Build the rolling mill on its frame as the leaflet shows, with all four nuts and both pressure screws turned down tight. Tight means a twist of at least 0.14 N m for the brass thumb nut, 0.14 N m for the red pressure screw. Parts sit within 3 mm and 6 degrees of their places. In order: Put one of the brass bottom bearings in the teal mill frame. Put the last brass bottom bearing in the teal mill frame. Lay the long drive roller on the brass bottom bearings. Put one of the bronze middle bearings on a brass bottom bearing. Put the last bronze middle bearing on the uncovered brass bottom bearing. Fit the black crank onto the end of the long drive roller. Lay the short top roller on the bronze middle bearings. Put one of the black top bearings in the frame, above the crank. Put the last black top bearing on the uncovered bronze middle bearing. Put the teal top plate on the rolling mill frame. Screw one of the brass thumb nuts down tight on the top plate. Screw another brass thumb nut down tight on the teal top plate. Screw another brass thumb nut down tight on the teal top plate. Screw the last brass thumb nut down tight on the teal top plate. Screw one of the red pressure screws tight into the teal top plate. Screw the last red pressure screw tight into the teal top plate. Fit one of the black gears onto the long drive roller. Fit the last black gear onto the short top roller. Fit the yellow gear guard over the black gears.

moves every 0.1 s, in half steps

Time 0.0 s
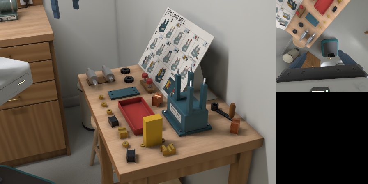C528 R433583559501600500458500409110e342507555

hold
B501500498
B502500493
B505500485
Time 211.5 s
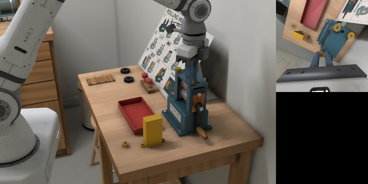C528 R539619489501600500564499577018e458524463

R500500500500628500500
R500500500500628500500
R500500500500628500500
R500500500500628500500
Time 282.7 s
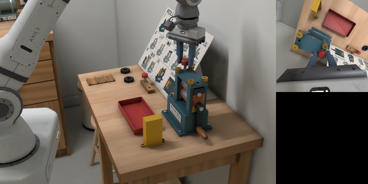C528 R537615514501600500419500559032e459527474

R498500499500384500500
R498500499500374500500
R498500499500372500500
R500500500500372500500
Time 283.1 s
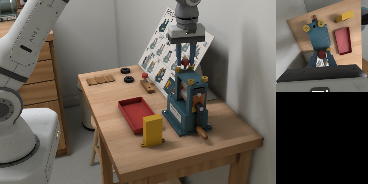C528 R537615514501600500403501476032e459527474

R500500500500372500500
R500500500500372500500
R500500500500372500500
R500500500500372500500
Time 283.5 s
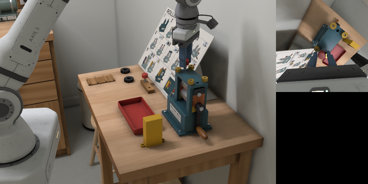C528 R537615514501600500458501409032e459527474

R500500500500372500500
R500500500500372500500
R500498500498372499500
R500498500498372499500
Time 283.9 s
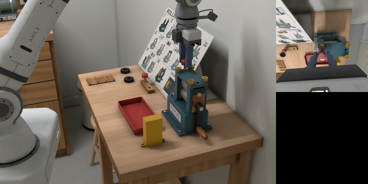C528 R537615514501600500545500411032e459527474

R499500502499374502500
R500500500499374502500
R500500500500372500500
R500498500500372500500
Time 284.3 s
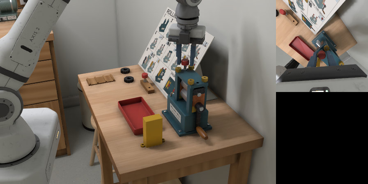C528 R537615514501600500598499479032e459527474

R498498499500372500500
R500500500500372500500
R500500500500372500500
R499500502500372500500
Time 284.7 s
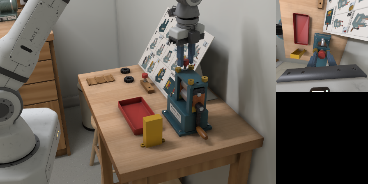C528 R537615514500600500578500563032e459527474

R499500502500372500500
R498500499500372500468
R498500499500372500500
R500500500500382500500
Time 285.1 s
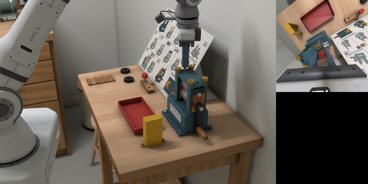C528 R537615514500600500500500600026e459527474

R500500500500422500500
hold
hold
hold
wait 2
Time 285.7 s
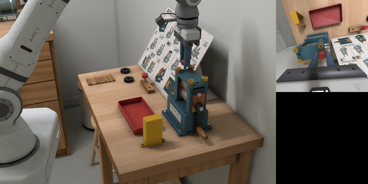C528 R537615514500600500477500597024e459527474

R502500501501550498500
R502500501501598498500
R502500501500624500500
R502500501500626500500
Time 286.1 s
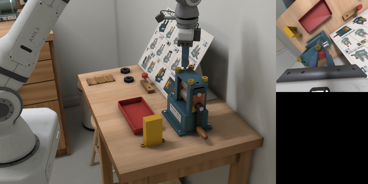C528 R537615514501600500519500598024e459527474

R502500501501628498500
R502500501501628498500
R502500501500628500500
R501500498500628500500
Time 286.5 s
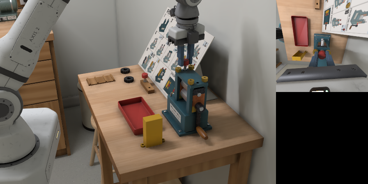C528 R537615514500600500593500536024e459527474

R501500498501628498500
R501500498500628500500
R501500498500628500500
R501500498500628500500
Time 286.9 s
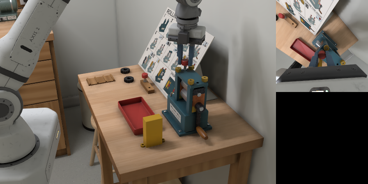C528 R537615514501600500587500450024e459527474

R500500500500628500500
R500500500500628500500
R498500499500628500500
R498500499500628500500
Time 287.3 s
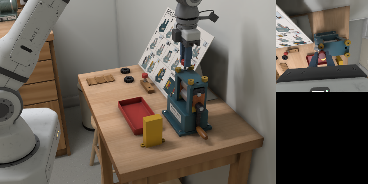C528 R537615514501600500515500401024e459527474

R498500499500628500500
R498500499500628500500
R500500500500628500500
R500500500500628500500
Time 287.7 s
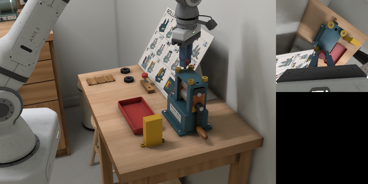C528 R537615514501600500441501419024e459527474

R499500502500628500500
R499500502500628500500
R499500502500628500500
R499500502500628500500
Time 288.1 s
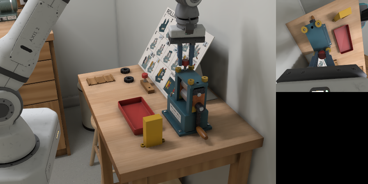C528 R537616514501600500400501507024e459527474

R499500502500628500500
R499500502500612500510
R500500500500528500508
R500500500500438500500
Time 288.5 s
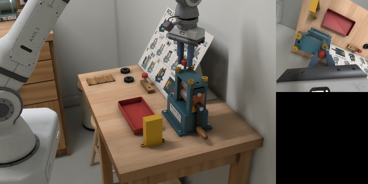C528 R537616514501600500424500565030e459527474

R500500500500384500500
R500500500500374500500
R500498500500374500500
R500498500500374500500
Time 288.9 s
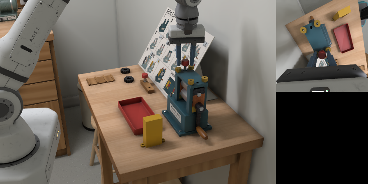C528 R537616514501600500401501488032e459527474

R500500500500372500500
R500500500500372500500
R500500500500374500500
R501498498500374500500
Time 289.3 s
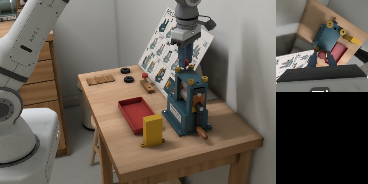C528 R537616514501600500447501415032e459527474

R501500498500374500500
R500500500500374500500
R499500502500374500500
R499498502498372499500
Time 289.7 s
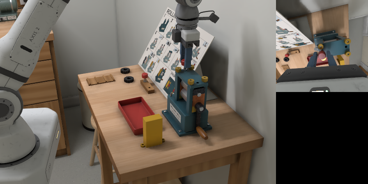C528 R537616514501600501532501405032e459527474

R500498500498372499500
R500500500498374499500
R500500500499374502500
R500500500499374502500
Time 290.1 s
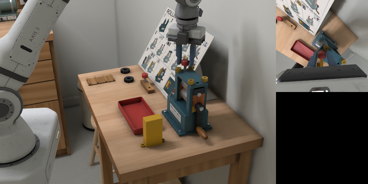C528 R537616514501600500594499465032e459527474

R500500500500372500500
R498500499500372500500
R498500499500374500500
R500500500500374500500
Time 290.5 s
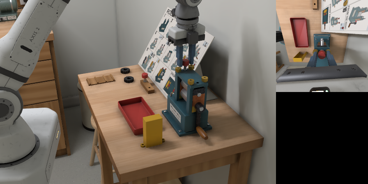C528 R537616514501600500586499551032e459527474

R500500500500374500500
R500498500500374500468
R497498500500374500500
R499500502500390500500
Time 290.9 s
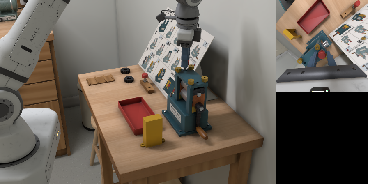C528 R537615514500600500516500599026e459527474

R500500500500470500500
R500500500501562498500
R500500500501616498500
R502500501500628500500
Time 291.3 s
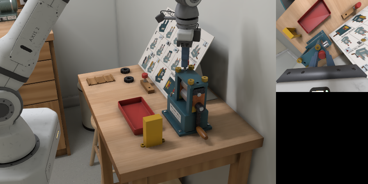C528 R537615514501600500523500597025e459527474

R500500500500626500500
R500500500500626500500
R500500500500626500500
R500500500501628498500
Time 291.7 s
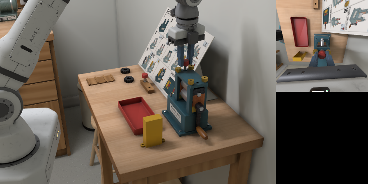C528 R537616514501600500594499533024e459527474

R500500500500628500500
R500500500500628500500
R500500500501626498500
R500500500501626498500
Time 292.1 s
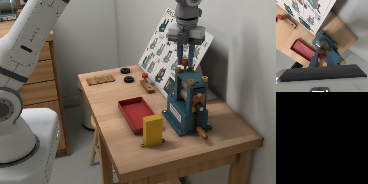C528 R537616514501600500585499447024e459527474

R500500500500626500500
R500500500500626500500
R500500500500626500500
R500500500500628500500
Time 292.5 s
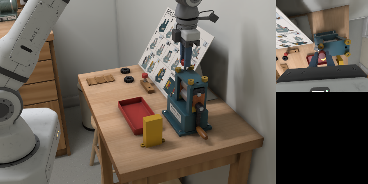C528 R537616514501600500514500401024e459527474

R500500500500628500500
R500500500500628500500
R500500500500500500500
hold
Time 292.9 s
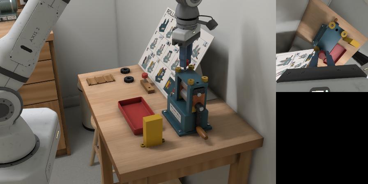C528 R537616514500600500444500417025e459527474

hold
hold
hold
R500500500500502500500
R500500500500520500500
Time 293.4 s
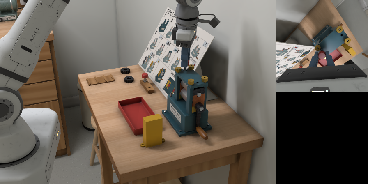C528 R537616514501600500469500405024e459527474

R500500500500540500500
R500500500500550500500
R500500500500548500500
R500500500500538500500
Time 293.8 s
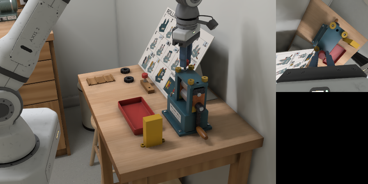C528 R537616514500600500443500418024e459527474

R500500500500526500500
R500500500500516500500
hold
hold
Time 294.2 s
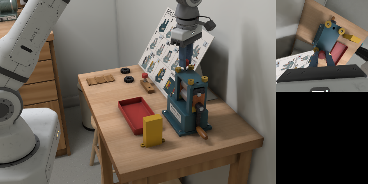C528 R537616514500600500434500425024e459527474

R499500502500502500510
hold
hold
hold
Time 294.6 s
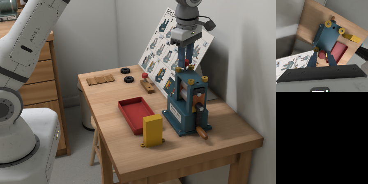C528 R537616514500600500434500425033e459527474

hold
hold
R500484500
R500468500
R496456505500498500500
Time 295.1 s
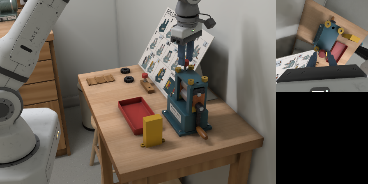C528 R537613514500600500433500425034e458527474

R489460511500496500500
R478480526500488500500
R464506540500478500504
R453532560500458500500
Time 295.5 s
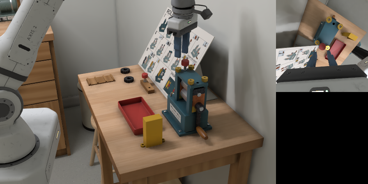C528 R533609518500600500440500420034e455525475

R448546574500436500506
R446556582500420500500
R448556586500414500500
R451554589502412501500
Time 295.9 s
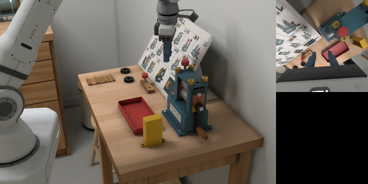C528 R523619534501600500487500401040e453527483

R453554590502412501500
R456552592503412500500
R456552595501412498503
R461552596501412498500
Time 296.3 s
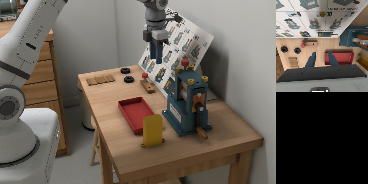C528 R513630553501600501547500412040e453533494

R462554595501412498500
R466556590502422501500
R469556582500438500500
R478558561501460498500
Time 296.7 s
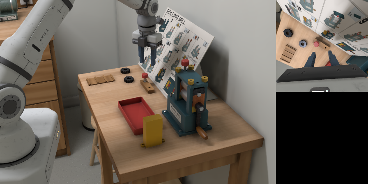C528 R506641572500600501586500449043e453543506

R487556540501480498500
R494544518502492501500
R498532506
R500516500
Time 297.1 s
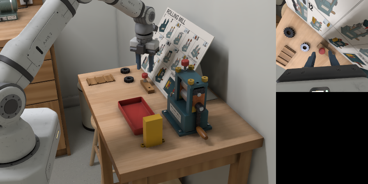C528 R504651577500600501591500458043e454549511

hold
hold
R500508497
R500518497
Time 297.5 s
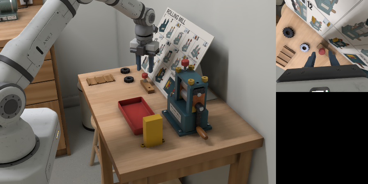C528 R504652577500600501590500457043e455549512

R498528499
R500532500
R498528499
R500518500501500498500
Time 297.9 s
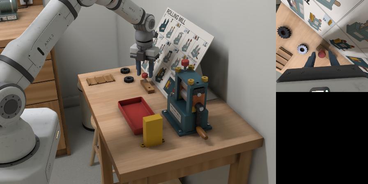C528 R504658577500600501590500457043e456552513

R500508500
hold
hold
R500500500500500500460
